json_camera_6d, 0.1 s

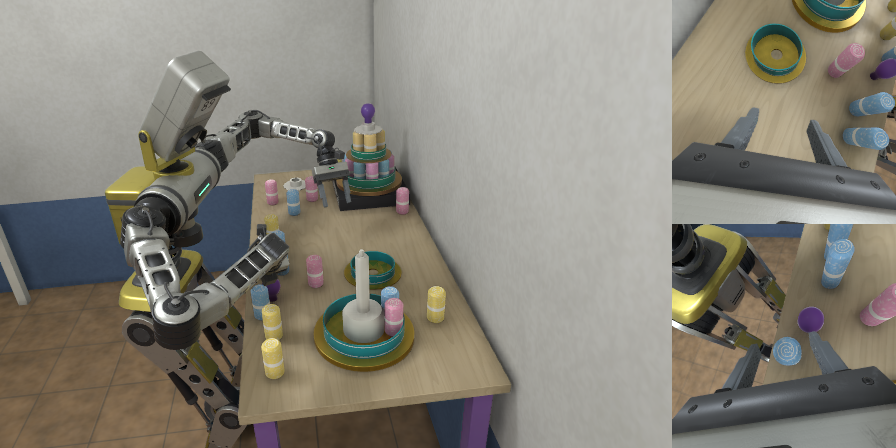R -206 145 1367, -29 41 86, 86 -28 42, 68. L 3 -73 1677, 21 97 -7, -95 19 -26, 68. Base. Camera 1707, -5 -87 -48
{"right": {"position": [-0.206, 0.145, 1.367], "rotation": [-0.413, -0.868, 0.277, 0.864, -0.276, 0.421], "gripper": 0.068}, "left": {"position": [0.003, -0.073, 1.677], "rotation": [0.236, -0.122, -0.964, -0.948, 0.189, -0.256], "gripper": 0.068}, "base": [0.000, 0.000, 0.000]}

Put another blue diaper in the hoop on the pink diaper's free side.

{"right": {"position": [-0.205, 0.154, 1.373], "rotation": [-0.412, -0.868, 0.277, 0.864, -0.276, 0.421], "gripper": 0.068}, "left": {"position": [-0.002, -0.081, 1.691], "rotation": [0.243, -0.124, -0.962, -0.945, 0.193, -0.263], "gripper": 0.068}, "base": [0.000, 0.000, 0.000]}
